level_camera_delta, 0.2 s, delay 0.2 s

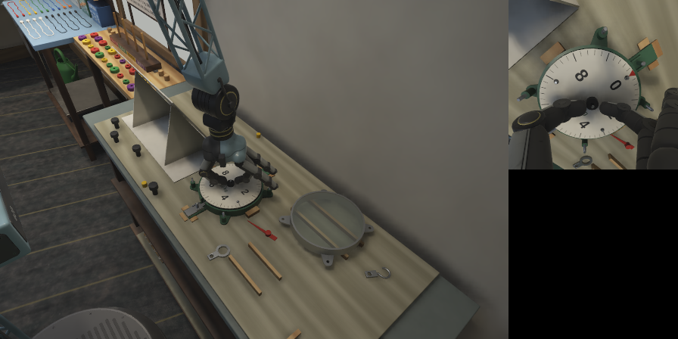R -58 671 652, 9 100 1, 100 -9 -2, 20, tips 0 -23 158, 30 121 160, 0 20 161, -30 122 159. Camera 722, 1 69 72, 100 -1 0

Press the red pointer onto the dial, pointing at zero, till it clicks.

R500498500500501500501t500500500i500504497m500500500r500502498
